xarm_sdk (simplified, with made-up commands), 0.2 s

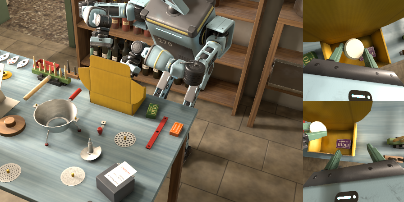R 489 -226 179, 50 27 -82, 47 -88 -1, 79. L 533 -47 134, 55 -16 -82, -26 -97 1, 59. Base. Camera 1711 898 1265, -65 -42 -64, -57 82 5
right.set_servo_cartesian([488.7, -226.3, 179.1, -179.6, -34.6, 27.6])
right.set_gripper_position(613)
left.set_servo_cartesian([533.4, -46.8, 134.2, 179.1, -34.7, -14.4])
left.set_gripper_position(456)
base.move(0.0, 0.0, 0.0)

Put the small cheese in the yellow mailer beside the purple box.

right.set_servo_cartesian([488.6, -226.1, 179.5, -179.6, -34.6, 27.6])
left.set_servo_cartesian([557.2, -78.6, 126.6, 179.1, -34.8, -5.7])
left.set_gripper_position(415)
